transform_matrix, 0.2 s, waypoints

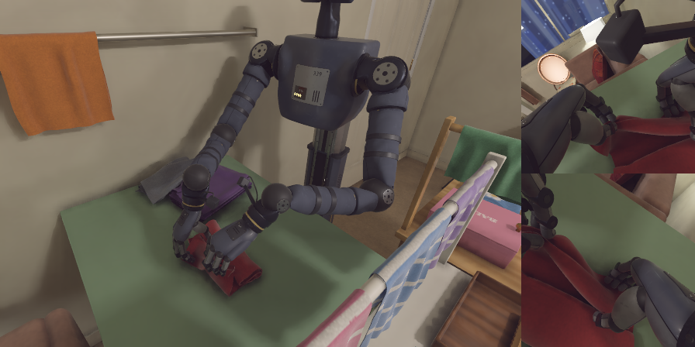R 595 -23 829, -29 22 -93, 93 -16 -33, 52, tips 15 13 124, 21 80 125, 4 79 125, -12 80 122, -28 83 109. L 631 90 900, 17 -24 -96, -96 17 -21, 2, tips 15 -40 124, 21 -55 125, 4 -58 125, -13 -52 122, -28 -54 109. Base. Camera 918 458 1441, -66 -54 -53, -64 76 3
right matrix: 0.223 0.932 -0.287 0.595 0.962 -0.162 0.222 -0.023 0.161 -0.325 -0.932 0.829; gripper: 0.052; thumb: 0.015 0.013 0.124; index: 0.021 0.080 0.125; middle: 0.004 0.079 0.125; ring: -0.012 0.080 0.122; little: -0.028 0.083 0.109
left matrix: -0.212 -0.963 0.167 0.631 -0.956 0.168 -0.241 0.090 0.204 -0.210 -0.956 0.900; gripper: 0.002; thumb: 0.015 -0.040 0.124; index: 0.021 -0.055 0.125; middle: 0.004 -0.058 0.125; ring: -0.013 -0.052 0.122; little: -0.028 -0.054 0.109
base: 0.000 0.000 0.000

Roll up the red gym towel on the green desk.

right matrix: 0.215 0.947 -0.240 0.617 0.962 -0.163 0.217 -0.036 0.167 -0.277 -0.946 0.827; gripper: 0.054; middle: 0.004 0.082 0.125; ring: -0.012 0.082 0.122
left matrix: -0.211 -0.963 0.168 0.651 -0.956 0.168 -0.240 0.084 0.203 -0.211 -0.956 0.883; gripper: 0.000; thumb: 0.016 -0.046 0.122; index: 0.021 -0.052 0.124; middle: 0.004 -0.057 0.124; little: -0.027 -0.055 0.109
